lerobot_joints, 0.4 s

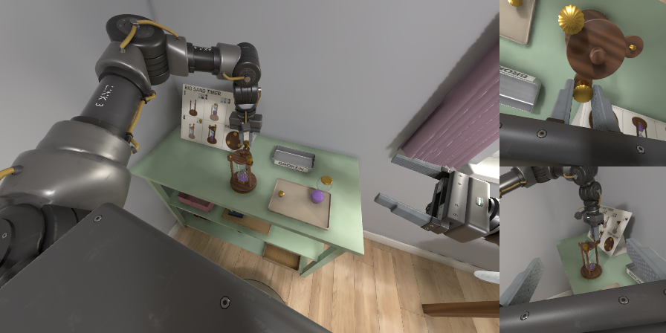R joints 33 45 -7 137 -53 10 -99, 426 -134 1184, 25 97 -7, 97 -24 8, 110. L joints 109 30 -115 90 -75 17 162, 573 270 1013, 0 0 -100, -24 97 0, 24. Torso joints 757. Camera 120 34 1451, 59 29 -75, 44 -90 0
{"right_j1.pos": 32.6, "right_j2.pos": 45.3, "right_j3.pos": -6.8, "right_j4.pos": 137.4, "right_j5.pos": -53.4, "right_j6.pos": 10.2, "right_j7.pos": -98.9, "right_grip.pos": 100, "left_j1.pos": 109.3, "left_j2.pos": 30.0, "left_j3.pos": -114.7, "left_j4.pos": 89.8, "left_j5.pos": -75.3, "left_j6.pos": 16.5, "left_j7.pos": 162.4, "left_grip.pos": 21, "t1.pos": 757.4}

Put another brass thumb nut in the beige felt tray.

{"right_j1.pos": 32.4, "right_j2.pos": 45.4, "right_j3.pos": -6.6, "right_j4.pos": 137.4, "right_j5.pos": -53.3, "right_j6.pos": 10.3, "right_j7.pos": -98.9, "right_grip.pos": 100, "left_j1.pos": 110.8, "left_j2.pos": 28.7, "left_j3.pos": -116.7, "left_j4.pos": 90.2, "left_j5.pos": -73.7, "left_j6.pos": 17.9, "left_j7.pos": 156.3, "left_grip.pos": 0, "t1.pos": 757.4}
